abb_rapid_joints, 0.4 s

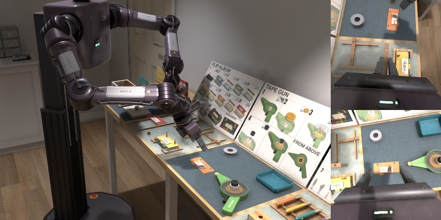R joints 43 35 -43 74 -60 -25 -126, 625 -170 107, 37 34 -86, 67 -75 0, 78. L joints 80 32 -115 99 -28 -21 -81, 507 16 86, 37 -39 -85, -72 -69 0, 13. Torso joints 820. Camera 899 -1435 771, -29 88 -38, 95 31 0
T_ROB_R: MoveAbsJ [42.5,35.0,-43.0,73.8,-60.1,-25.2,-125.9], vmax, fine, tool0;
T_ROB_R: g_MoveTo 78.3;
T_ROB_L: MoveAbsJ [79.9,32.5,-115.1,98.9,-27.9,-20.9,-81.3], vmax, fine, tool0;
T_ROB_L: g_MoveTo 13.4;
Set_torso [819.6];

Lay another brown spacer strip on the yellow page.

T_ROB_R: MoveAbsJ [42.6,35.0,-43.1,73.7,-60.1,-25.2,-125.9], vmax, fine, tool0;
T_ROB_L: MoveAbsJ [76.2,27.9,-114.9,103.2,-28.4,-30.7,-76.5], vmax, fine, tool0;
T_ROB_L: g_MoveTo 10.5;
